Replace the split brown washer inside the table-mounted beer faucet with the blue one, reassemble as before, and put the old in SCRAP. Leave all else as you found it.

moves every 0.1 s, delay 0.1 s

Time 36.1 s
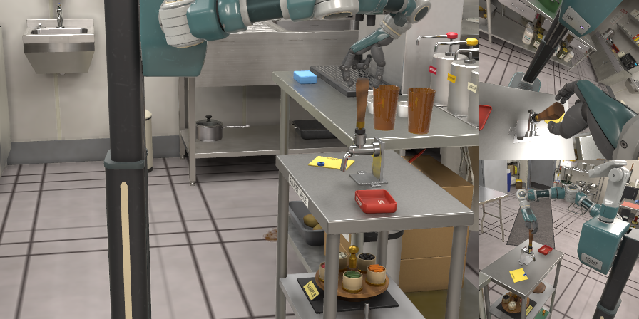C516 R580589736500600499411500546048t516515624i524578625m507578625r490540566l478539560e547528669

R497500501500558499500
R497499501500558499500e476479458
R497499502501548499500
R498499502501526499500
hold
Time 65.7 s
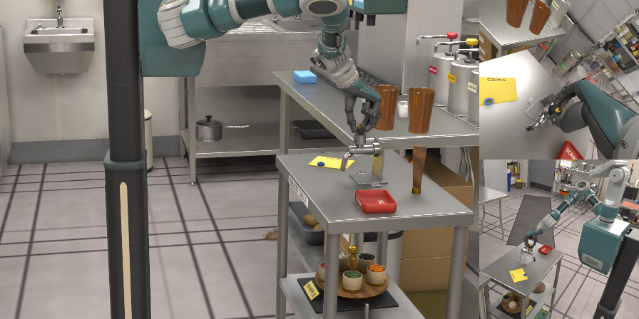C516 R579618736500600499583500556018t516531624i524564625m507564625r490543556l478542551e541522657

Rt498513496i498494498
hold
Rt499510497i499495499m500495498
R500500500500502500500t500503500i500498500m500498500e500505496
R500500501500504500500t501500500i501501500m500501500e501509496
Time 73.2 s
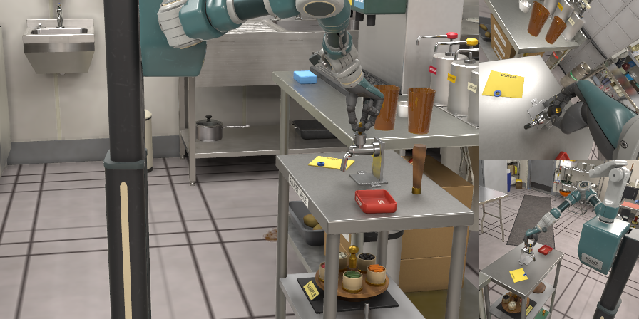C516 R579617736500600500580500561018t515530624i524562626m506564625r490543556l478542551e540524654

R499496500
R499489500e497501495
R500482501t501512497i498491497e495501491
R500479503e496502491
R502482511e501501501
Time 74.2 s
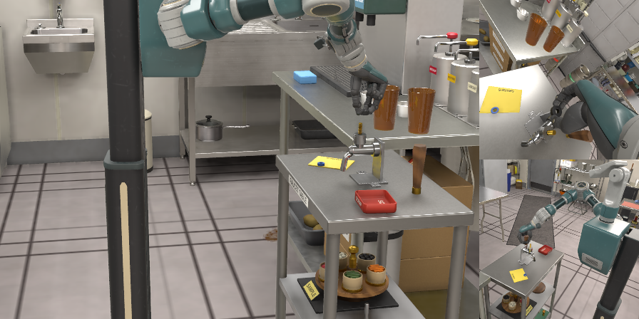C516 R585609752500600500580500560018t515529624i524561625m506563625r490543556l478542551e546526667

R513502552500508499500e513507553
R513503552500512499500e510509557
R513506551500515499500e506511558
R511514549500518499500
R510524543501520499500e501532555
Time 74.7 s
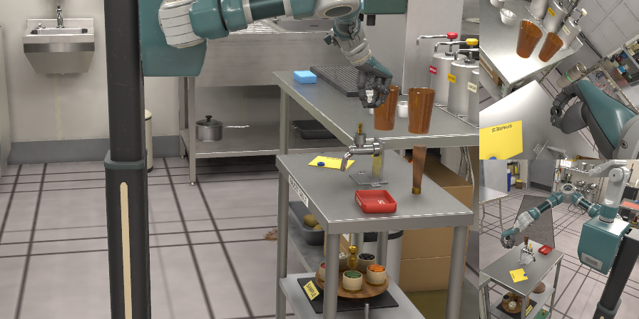C516 R593611776500600499589500546018t515529624i524561625m506563625r490543556l478542551e552529690

R507536533501521499500e500550544
R505545520500520499500
R502551509500517499500e494566519
R500551502500513499500e492570509
R499550498500510500500e488564504
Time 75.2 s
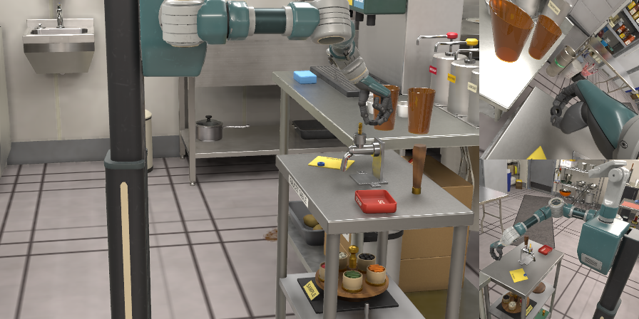C516 R597629791500600500599500514018t515529624i524561625m506563625r490543556l478542551e552552711

R499540499501506499500e487549504
R499529500e489534503
R499520500e491524502
R499515500e493518502
R499511500e494514502
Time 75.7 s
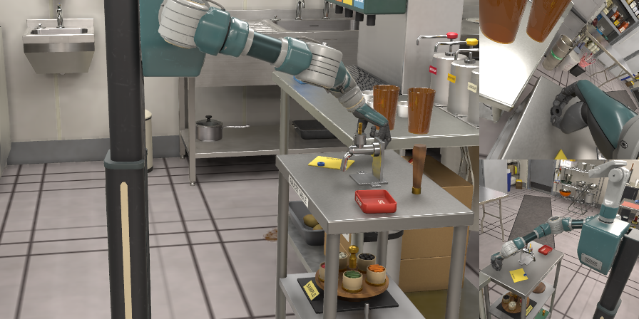C516 R597649790500600500600500504018t515529624i524561625m506563625r490543556l478542551e546576713

R499505500
hold
hold
Rt501507499i499496499m500496499
R499499499t500501500i500499500m500499500e499505500
Rt500499500i500501500m500501500e498507499
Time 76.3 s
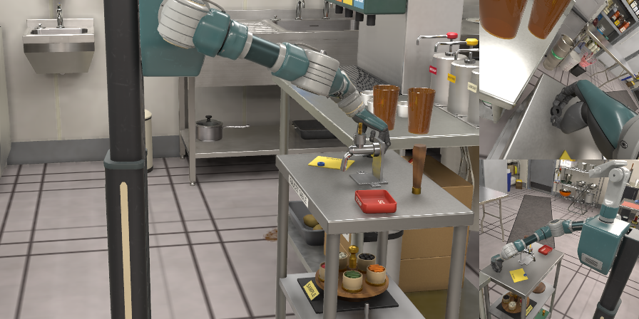C516 R597651790500600500600500504020t514528625i524562625m506563626r490543556l478542551e545579713

R499499500t500499500i500502500m500502500
R499498500t500498500i500502500m500502500
R499497500t500498500i500503500m500503500
R499491500t500493500i500509500m500508500r500499502l500499501e501499499
R499483500t501491500i500511500m500510500r500500504l500498505e503496498
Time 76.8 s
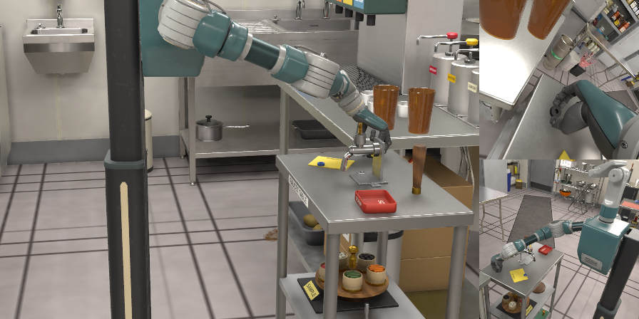C516 R597651790500600500600500504025t514526625i524565625m506566626r490543556l478542551e545580713

R499474500t501493500i500509500r500499504l500499504e505491495
R499468500r500498506l501499506
R499464500i500502500r500498505
R499462500499501500500r500500503l501499504e508477497
R499461499499505500500r500500502l500500502e507476501
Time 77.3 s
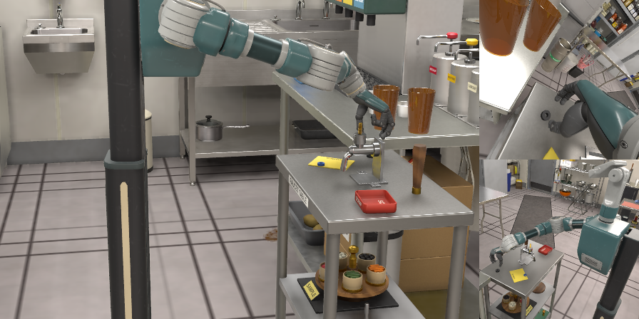C516 R597634790500600500600500503043t515518625i524576625m506576626r490541564l479539558e548573710

R498462498500512500500r500500502
R497463495500526500500l500500501
R496464490500540500500
R494468483500550500500e496477530
R492475476499555500500e495472529
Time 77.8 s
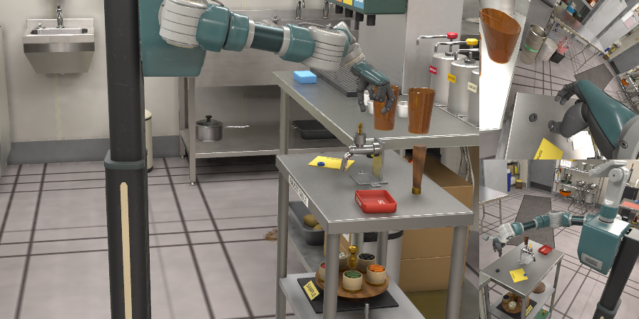C516 R596615786500600501588500452043t515517625i524576625m506576626r490541566l479539560e549562718

R491481469499557500500e495478522
R490487465499558500500e495485516
R489494462499558500500e498481510
R489497461499558500500e500472503
R489497461500558500500
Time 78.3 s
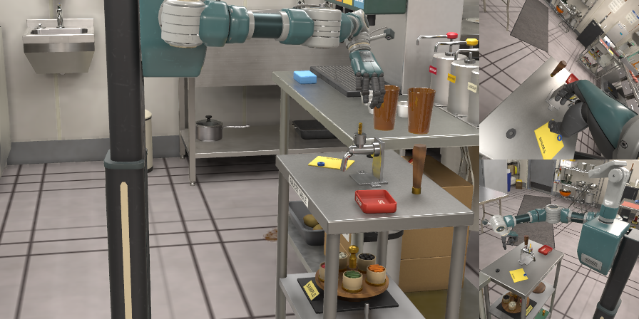C516 R590610769501600500506500400043t515517625i524576625m506576626r490541566l479539560e548550724

R489496461500559500500
R489498461500559501500
R489498461500558500500
R489499461500558500500
R488499462500558501500
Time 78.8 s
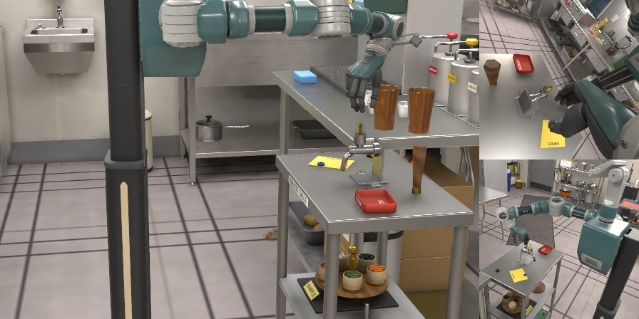C516 R585608752501600500424501436043t515517625i524576625m506576626r490541566l479539560e552546712

R489499464500559501500
R490501469500559500500
R492508478500559500500e495496434
R494514488501558500500e489500439
R497518496501558500500
